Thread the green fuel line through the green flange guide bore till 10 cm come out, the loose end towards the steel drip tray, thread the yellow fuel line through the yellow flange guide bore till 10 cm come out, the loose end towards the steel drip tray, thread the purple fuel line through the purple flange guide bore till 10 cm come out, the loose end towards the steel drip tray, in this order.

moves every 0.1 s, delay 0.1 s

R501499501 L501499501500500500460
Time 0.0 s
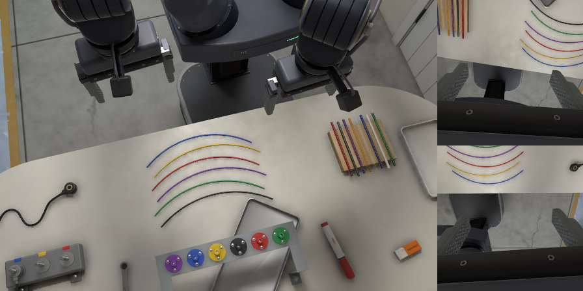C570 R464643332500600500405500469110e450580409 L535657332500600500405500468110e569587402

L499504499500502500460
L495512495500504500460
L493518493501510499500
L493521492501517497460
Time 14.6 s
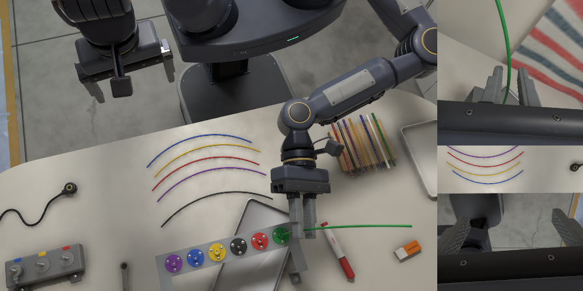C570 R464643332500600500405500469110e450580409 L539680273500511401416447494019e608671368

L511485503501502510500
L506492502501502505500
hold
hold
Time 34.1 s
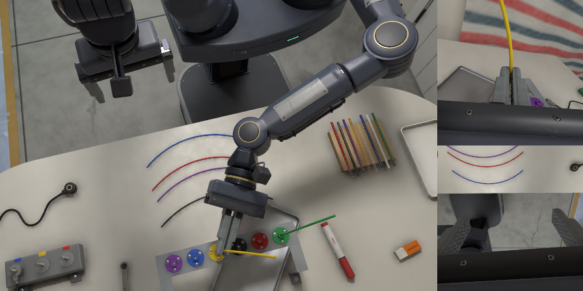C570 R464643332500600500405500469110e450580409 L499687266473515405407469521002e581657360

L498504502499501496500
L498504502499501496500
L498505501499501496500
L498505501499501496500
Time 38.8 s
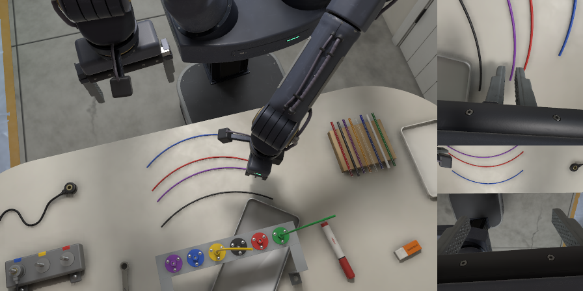C570 R464643332500600500405500469110e450580409 L519722320494600498525503597012e563618372

L501511503501501497500
L501505501
hold
hold
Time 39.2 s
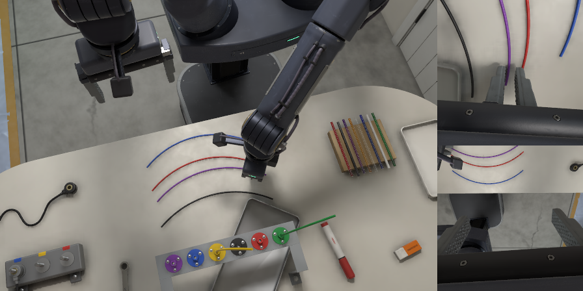C570 R464643332500600500405500469110e450580409 L520727321500600500527500596012e559621370

hold
L500503501
L500507500500499500500
L500508499
L500507500
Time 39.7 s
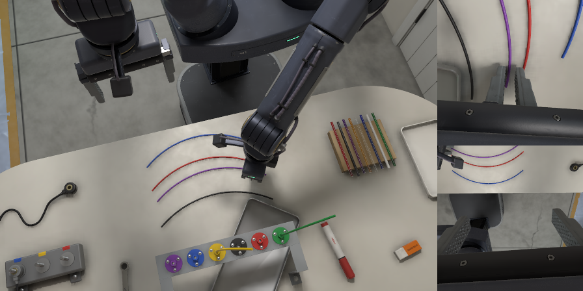C570 R464643332500600500405500469110e450580409 L520729321500600500527500596012e558623370

L500507501
L501506501
L501504501
hold
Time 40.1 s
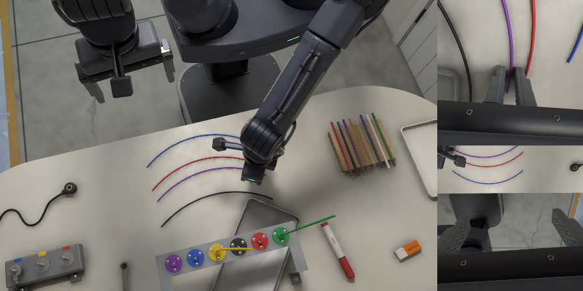C570 R464643332500600500405500469110e450580409 L520733321500600500526500596012e558625369

L500500501
hold
hold
L500500501500500500488
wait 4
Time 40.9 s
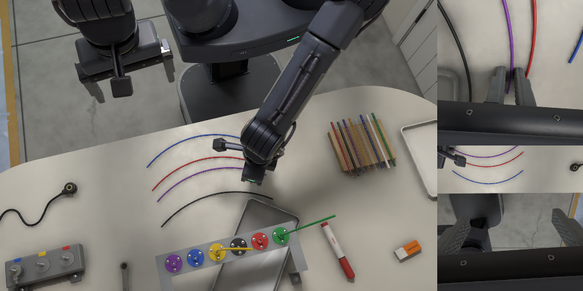C570 R464643332500600500405500469110e450580409 L520733320500600500526500596004e557625369

hold
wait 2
L500491502e498493503
L500480502500500501500
L501467501501500505500
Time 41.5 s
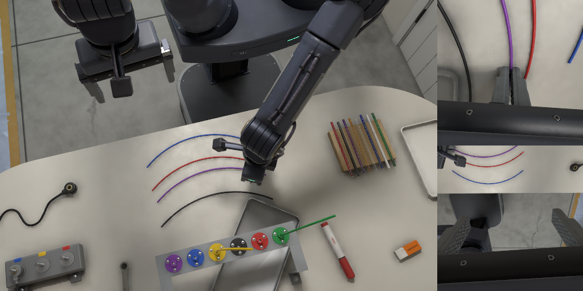C570 R464643332500600500405500469110e450580409 L520732321500600500526500596003e557624369

L502459501503500509500
L501450501504500514500
L500446501504499518500
L496452497501494518500
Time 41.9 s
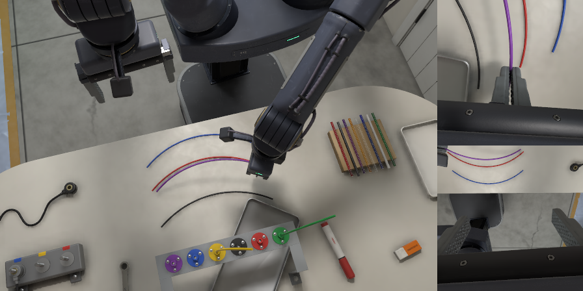C570 R464643332500600500405500469110e450580409 L520715321487599503526500596003e567615372

L490461492498488516500
L481467483495482518500
L474472475492478520500
L470479469490477521500
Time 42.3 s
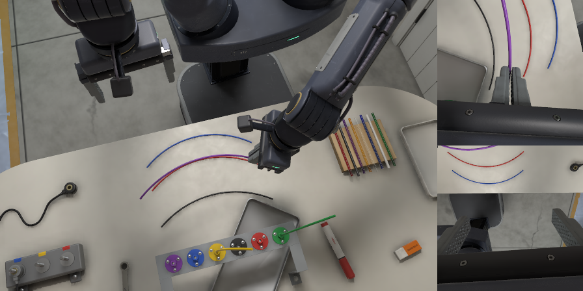C570 R464643332500600500405500469110e450580409 L515697316461592497509508599003e579610377

L467483465489477522500
L467488466490477522500
L470492468492477522500
L472496469492476523500
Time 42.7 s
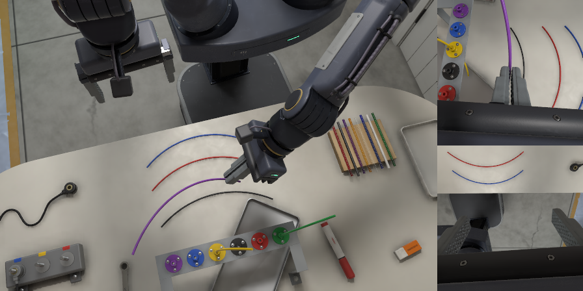C570 R464643332500600500405500469110e450580409 L501689302441574468472518594003e580611376

L475498470492476523500
L476499472492476522500
L478500473491476521500
L481502475490476520500e482538482
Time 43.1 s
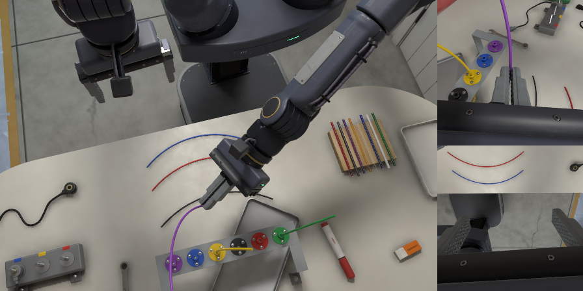C570 R464643332500600500405500469110e450580409 L490688288437548439435511576003e577620370

L483502476489475520500e476543483
L485503477488474519500e466545486
L486503480488474517500e457544491
L489504482489476515500e456543497
